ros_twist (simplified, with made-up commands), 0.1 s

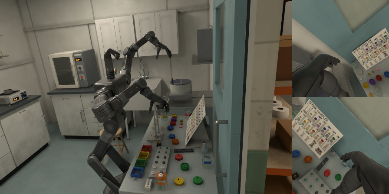R 392 -218 343, 0 0 -100, 97 26 0, 96, tips 15 -12 123, 24 105 124, 6 106 125, -10 40 72, -21 38 69. L 355 358 609, 0 0 -100, -100 0 0, 96, tips 15 12 123, 21 -106 124, 4 -106 125, -13 -107 122, -28 -104 102. Base. Camera 654 -1438 867, -25 91 -32, 97 23 -10

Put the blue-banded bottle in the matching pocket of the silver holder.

right_twist: {linear: {x: 0.000, y: 0.000, z: 0.000}, angular: {x: 0.00, y: 0.00, z: 0.00}}
right_gripper: {position: 0.096}
right_thumb: {thumb_x: 0.000, thumb_y: 0.000, thumb_z: 0.000}
right_index: {index_x: 0.004, index_y: -0.021, index_z: 0.006}
right_middle: {middle_x: 0.000, middle_y: -0.010, middle_z: 0.000}
right_ring: {ring_x: -0.001, ring_y: 0.007, ring_z: -0.016}
right_little: {little_x: 0.007, little_y: -0.001, little_z: -0.022}
left_twist: {linear: {x: 0.000, y: 0.000, z: 0.000}, angular: {x: 0.00, y: 0.00, z: 0.00}}
left_gripper: {position: 0.096}
left_thumb: {thumb_x: 0.000, thumb_y: 0.000, thumb_z: 0.000}
left_index: {index_x: 0.000, index_y: 0.000, index_z: 0.000}
left_middle: {middle_x: 0.000, middle_y: 0.000, middle_z: 0.000}
left_ring: {ring_x: 0.000, ring_y: 0.000, ring_z: 0.000}
left_little: {little_x: 0.000, little_y: 0.000, little_z: 0.000}
cmd_vel: {linear: {x: 0.000, y: 0.000}, angular: {z: 0.00}}
